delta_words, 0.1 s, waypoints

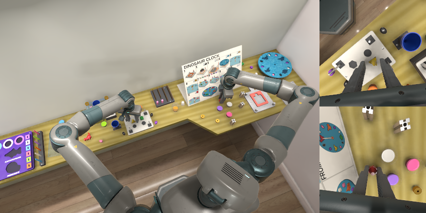R 365 1162 657, 0 100 -1, 3 -1 -100, 22. L -196 1142 514, 0 100 0, -98 0 18, 42. Base. Camera 2041, -3 88 47, 100 3 0

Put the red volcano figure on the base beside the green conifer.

R left 1 up 19 near 1 ccw 1 close 22 L left 4 up 41 near 2 B500500500
